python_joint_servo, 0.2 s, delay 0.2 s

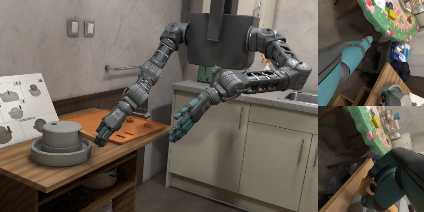R joints 48 1 -38 46 -13 -54 15, 753 -153 93, 19 -50 -85, 96 26 6, 27, tips 15 25 124, 24 66 125, 6 66 125, -10 43 56. L joints 63 37 -69 71 94 -35 90, 723 107 258, 18 -97 -19, -69 -26 68, 29, tips 55 -104 74, 27 -144 97, 5 -153 102, -18 -145 97. Torso joints 510. Base. Camera 1668 593 518, -85 -47 -23, -50 86 7
right.servo_j([0.840, 0.014, -0.663, 0.800, -0.227, -0.947, 0.259])
right.gripper.move(0.027)
right.move_thumb(0.015, 0.025, 0.124)
right.move_index(0.024, 0.066, 0.125)
right.move_middle(0.006, 0.066, 0.125)
right.move_ring(-0.010, 0.043, 0.056)
left.servo_j([1.095, 0.650, -1.200, 1.246, 1.637, -0.608, 1.572])
left.gripper.move(0.029)
left.move_thumb(0.055, -0.104, 0.074)
left.move_index(0.027, -0.144, 0.097)
left.move_middle(0.005, -0.153, 0.102)
left.move_ring(-0.018, -0.145, 0.097)
torso.move(0.510)
base.move(0.000, 0.000, 0.000)

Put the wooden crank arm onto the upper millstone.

right.servo_j([0.842, 0.015, -0.658, 0.779, -0.221, -0.925, 0.259])
right.gripper.move(0.012)
right.move_thumb(0.018, 0.048, 0.117)
right.move_index(0.022, 0.054, 0.121)
right.move_middle(0.006, 0.056, 0.121)
right.move_ring(-0.010, 0.042, 0.056)
left.move_thumb(0.055, -0.104, 0.075)
left.move_index(0.026, -0.144, 0.097)
left.move_middle(0.004, -0.153, 0.102)
